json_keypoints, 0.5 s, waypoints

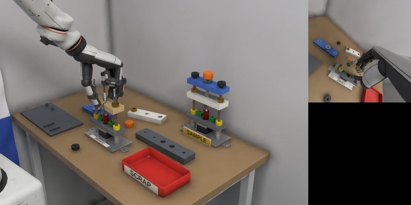R 549 99 152, -2 -14 -99, 99 -11 0, 37, tips 21 38 176, 34 97 178, 9 97 178, -14 58 82, -30 58 75. Base. Camera -166 -754 651, 67 61 -42, 66 -75 -1
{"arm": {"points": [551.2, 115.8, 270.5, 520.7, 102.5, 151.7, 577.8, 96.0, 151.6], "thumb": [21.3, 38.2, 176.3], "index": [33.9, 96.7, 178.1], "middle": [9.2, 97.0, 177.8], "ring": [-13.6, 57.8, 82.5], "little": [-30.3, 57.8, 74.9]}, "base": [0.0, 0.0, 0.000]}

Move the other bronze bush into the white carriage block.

{"arm": {"points": [551.3, 116.3, 286.1, 528.1, 102.1, 167.3, 570.5, 97.3, 167.2], "thumb": [24.8, 74.7, 163.9], "index": [31.4, 77.7, 172.5], "middle": [7.8, 79.0, 171.3], "ring": [-14.5, 60.2, 79.6], "little": [-30.7, 59.5, 72.5]}, "base": [-0.1, 0.0, 0.000]}
